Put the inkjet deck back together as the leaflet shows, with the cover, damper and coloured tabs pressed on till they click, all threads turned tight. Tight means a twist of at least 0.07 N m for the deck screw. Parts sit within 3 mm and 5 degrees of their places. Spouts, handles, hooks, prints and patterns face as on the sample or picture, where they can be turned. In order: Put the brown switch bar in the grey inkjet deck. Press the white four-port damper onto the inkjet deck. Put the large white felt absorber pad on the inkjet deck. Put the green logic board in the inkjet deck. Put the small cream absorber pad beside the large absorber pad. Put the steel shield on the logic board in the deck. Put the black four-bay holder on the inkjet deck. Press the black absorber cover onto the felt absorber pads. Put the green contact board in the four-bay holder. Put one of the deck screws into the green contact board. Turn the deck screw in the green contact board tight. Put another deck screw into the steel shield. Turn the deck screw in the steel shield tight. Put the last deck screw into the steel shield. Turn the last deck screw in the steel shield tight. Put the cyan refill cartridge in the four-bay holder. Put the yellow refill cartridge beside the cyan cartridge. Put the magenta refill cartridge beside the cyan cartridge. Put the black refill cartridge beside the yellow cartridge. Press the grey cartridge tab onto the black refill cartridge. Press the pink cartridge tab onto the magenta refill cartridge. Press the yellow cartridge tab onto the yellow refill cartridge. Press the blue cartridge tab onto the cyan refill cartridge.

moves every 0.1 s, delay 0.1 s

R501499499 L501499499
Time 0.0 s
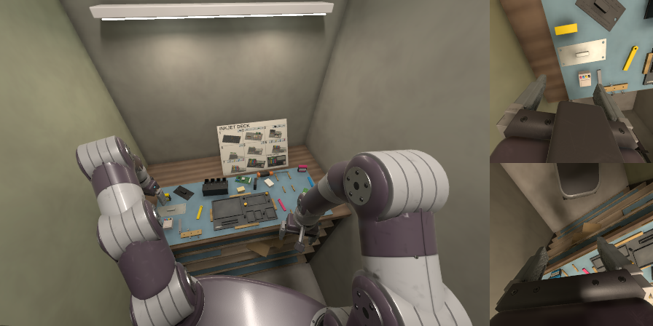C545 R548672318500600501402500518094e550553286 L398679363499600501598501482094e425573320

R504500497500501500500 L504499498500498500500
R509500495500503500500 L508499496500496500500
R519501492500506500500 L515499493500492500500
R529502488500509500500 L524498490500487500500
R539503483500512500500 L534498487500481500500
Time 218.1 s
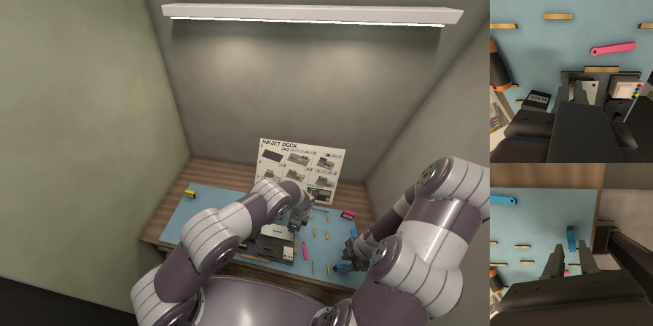C545 R597692302500600501498501400030e590566294 L554703342500600500469501405013e515599310

L499499499500447501500
L499499499500447500500
L499499499500447500500
L498499499500447500500
L499499500501447500500
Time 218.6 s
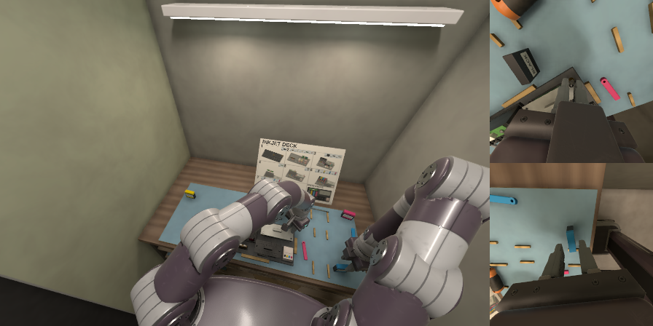C545 R597692302500600501498501400030e590566294 L555703342500600501563500423013e515598309

L499499499501447500500
L499499499500446500500
L499499499500450500500
L499500499500469500500
L499499499500489499500
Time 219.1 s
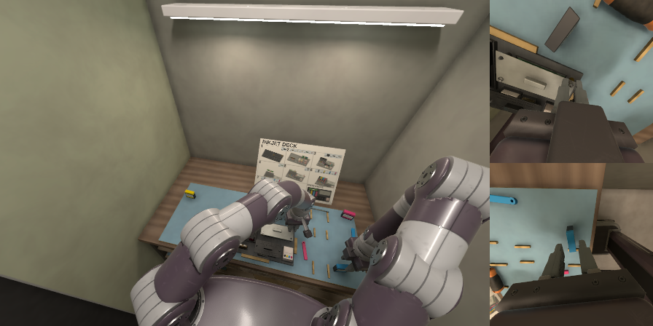C545 R597692302500600501498501400030e590566294 L555703342500600500600500510013e515599310

hold
L499499500500500500487
hold
hold
hold
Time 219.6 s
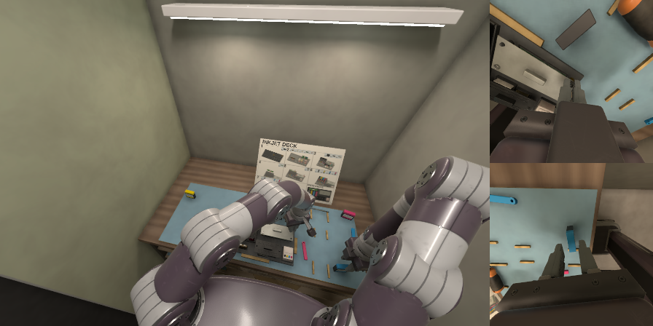C545 R597692302500600501498501400030e590566294 L555703342500600500598500520007e515599310

L499499499501504500500
L499500499501523500500
L499500499500542500500
L499500499499551500500
L499500499499553500500
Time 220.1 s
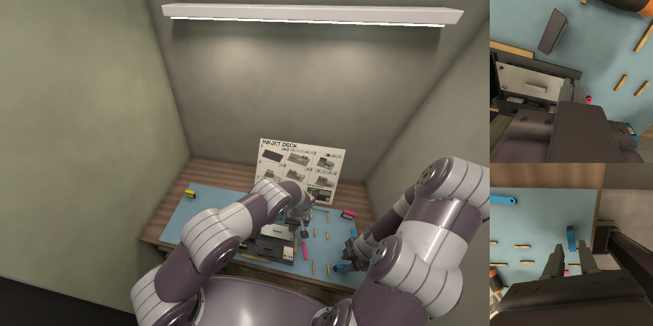C545 R597692302500600501498501400030e591566294 L555703342500600501597500478007e515598309

L499500499500553500500
L499500499500553500500
L499500499500554500500
L498500499500553500500
L498500499500553500500
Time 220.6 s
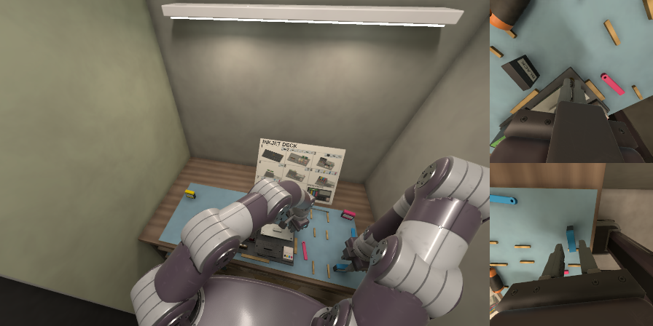C545 R597692302500600501498501400030e591566294 L555703342500600500534500406007e515598310

L498500500500553500500
L499500500500553500500
L499500500500553500500
L499500500500553500500
L499500500500550500500
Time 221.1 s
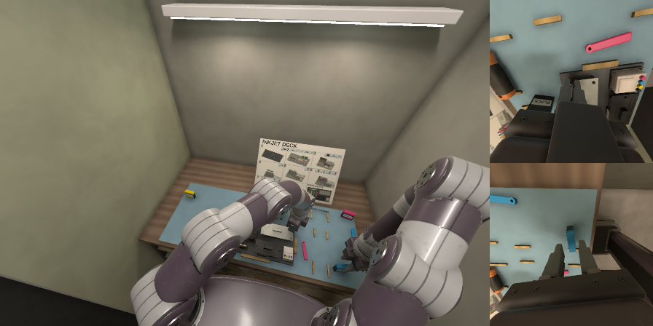C545 R597692302500600501498501400030e591566294 L555703342500600500440500420007e515598310

L499500500500539500500
L499499499500494500500
hold
hold
hold
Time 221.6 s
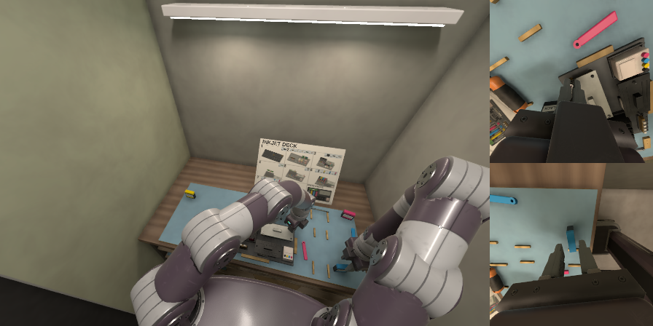C545 R597692302500600501498501400030e590566294 L555703342500600500423500436007e515598310

hold
L499499499500505500500
L499499499500510500500
L499499500500508500500
hold
hold
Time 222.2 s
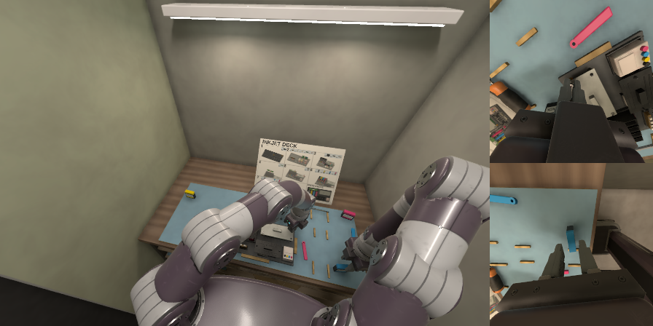C545 R597692302500600501498501400030e590566294 L555703342499600500417499443007e515598310

hold
L499499499500506499500
L499499499500510499500
L499499499500508500500
hold
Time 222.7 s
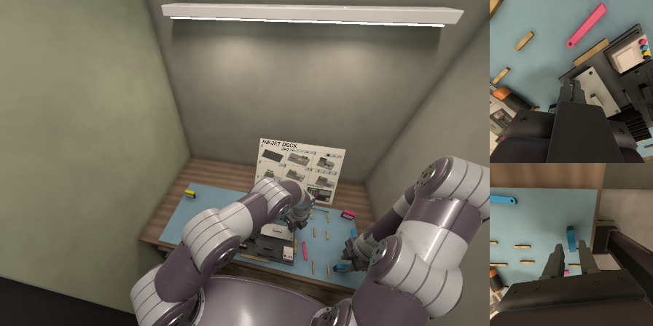C545 R597692302500600501498501400030e590566294 L555703342500600500413500451007e515598310

hold
L499499499500506500500
L499499499500510500500
L499499499500508500500
hold
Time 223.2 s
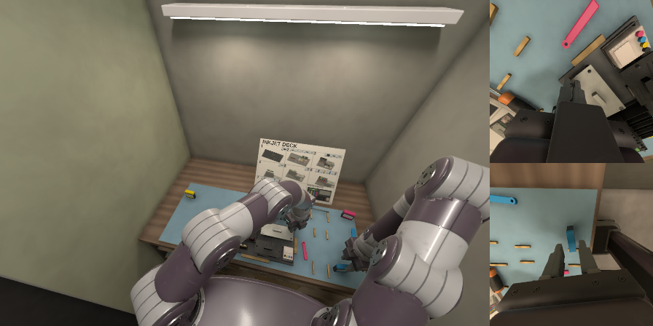C545 R597692302500600501498501400030e591566294 L555703342500600500408500460007e515598310

hold
R499503499500501500500 L499499499500500500510
R499509499500503500500 L499499499500500500507
R499517499500503500500
R498521499500503500500
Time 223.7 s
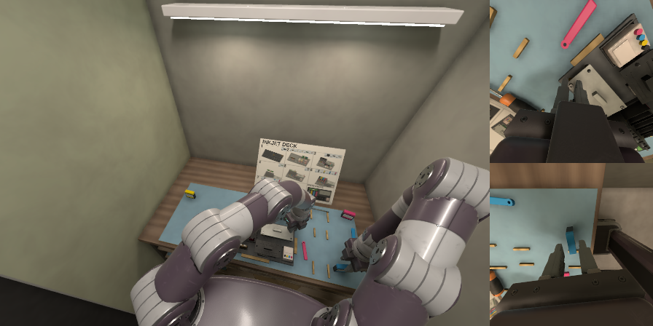C545 R597695302500600500495500400030e592567295 L555703342499600500408500462014e515598310

R498518500
R499511500
R499505499
hold
hold
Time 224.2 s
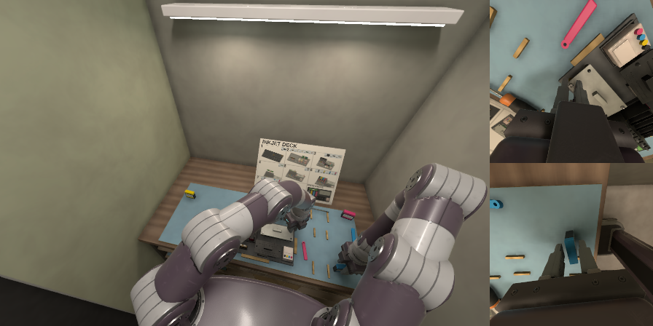C545 R597703302500600500493500400030e595575299 L555703342499600500408499462014e515598310

R499498499500500499470
hold
hold
hold
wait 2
L499494500
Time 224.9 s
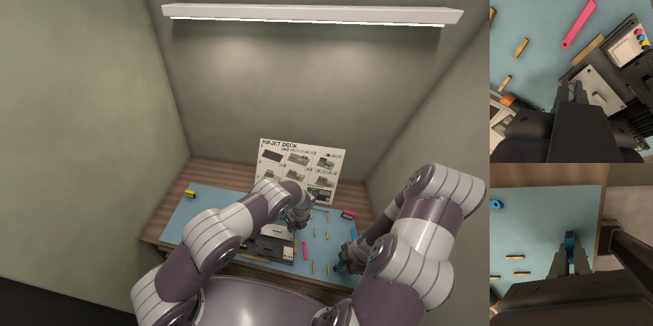C545 R597702302501600500493500400015e595575300 L555703342499600500408499462014e515598310

L498486500500500500516
R499493500 L495476501500499500500
R498486500 L490469502500498500500
R494477501501502500500 L478472506500496500500
R488471503500506500500 L466480512500493500500
